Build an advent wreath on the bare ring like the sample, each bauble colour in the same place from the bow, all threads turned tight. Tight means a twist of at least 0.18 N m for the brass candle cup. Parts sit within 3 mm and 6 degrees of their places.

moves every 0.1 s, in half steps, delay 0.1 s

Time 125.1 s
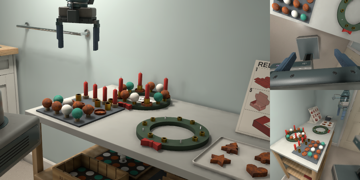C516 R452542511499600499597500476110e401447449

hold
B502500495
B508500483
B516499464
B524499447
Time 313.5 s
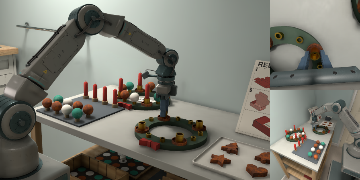C516 R531613555500600500533500594026e459519517

R500500500500500500495
hold
R499500502500500500495
hold
R500500500500514500495
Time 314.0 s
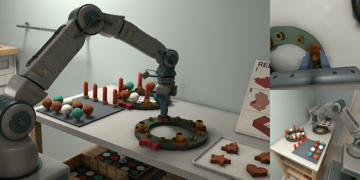C516 R531613555500600500533500594024e459519517

R500500500500552500504
R500500500501590498500
R500500500503608499500e481508528
R499500502503612499500
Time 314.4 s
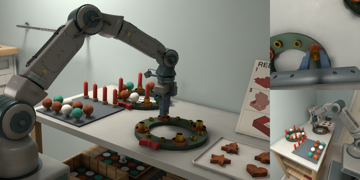C516 R531613555500600499569500572024e457520521

R499500502503612499500
R499500502503612499500
R501500503503612499500
R501500503503612499500e482516529
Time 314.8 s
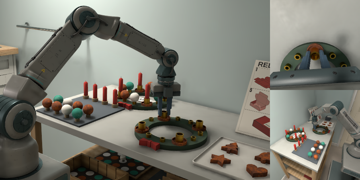C516 R530613555500600499600500501024e454523526

R501500503503610499500
R501500503501610498500
R502500501501612498500
R502500501501612498500e482520529
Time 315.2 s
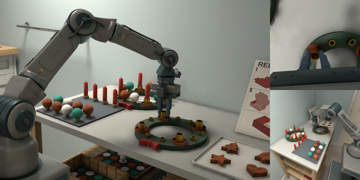C516 R530613555499600499571500430024e451526531

R502500501501612498500
R502500501501612498500
R502500501501612498500
R500500500501612498500e485524526
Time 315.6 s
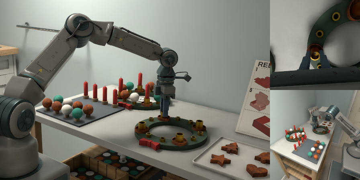C516 R530613555499600499500499400024e448530537

R500500500501612498500
R500500500501612498500
R500500500501610498500e487524522
R500500500501602498500
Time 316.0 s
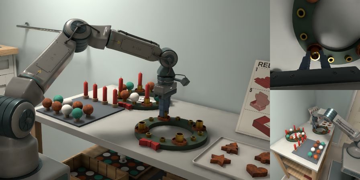C516 R531613555499600499429499430024e446536542

R500500500501576498500
R500498500501550498500
R500498500501538498500
R500498500501536498500
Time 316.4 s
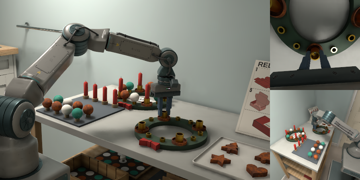C516 R531613555499600500404499472024e445538544

R500498500501536498500e492510509
R500498500501534498500
R500498500501534498500
R500498500501536498500
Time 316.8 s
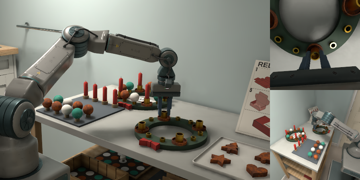C516 R531613555499600500400499497024e445540545

R500498500501536498500
R500498500501536498500
R500498500501536498500
R500498500501532498500
